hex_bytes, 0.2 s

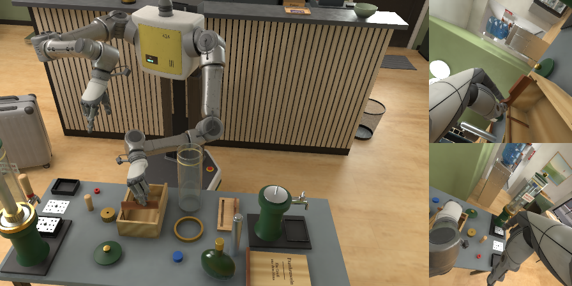R -385 720 1026, 0 100 0, -36 0 -93, 73, tips 9 -10 133, 17 112 134, 7 47 80, -11 44 72. L -209 923 826, 42 78 -46, 11 46 88, 0, tips 17 -41 133, 18 -59 135, 7 -49 68, -11 -46 60. Base. Camera 1046, 2 62 79, 100 -4 0

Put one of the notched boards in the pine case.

80B7FA7FD80080080049C80080080080080080080080080080080080081282183382388E814FFF800800800800800800800800800800800800800800800
